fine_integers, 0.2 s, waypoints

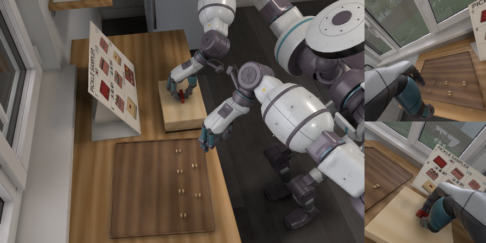R 616 -249 89, 6 1 -100, 96 -27 6, 13, tips 21 40 153, 30 73 155, 6 73 155. L 644 79 192, 0 1 -100, -97 -25 -1, 41, tips 22 -16 153, 21 -100 155, 9 -55 93. Base. Camera 1027 670 1102, -27 -59 -76, -91 41 0
61647,-24891,8948,24745,18849,892,1273,2080,3981,15347,2972,7282,15478,561,7305,15492,64353,7875,19162,-24753,19186,39,4122,2159,-1581,15340,2149,-10017,15469,887,-5469,9279,0,0,0

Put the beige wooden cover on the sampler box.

61647,-24891,9148,24748,18850,896,2320,2166,3714,15348,2973,7773,15476,561,7791,15485,64350,7798,19201,-24753,19186,41,4238,2163,-1606,15349,2151,-10039,15471,889,-5398,9209,-12,5,-1
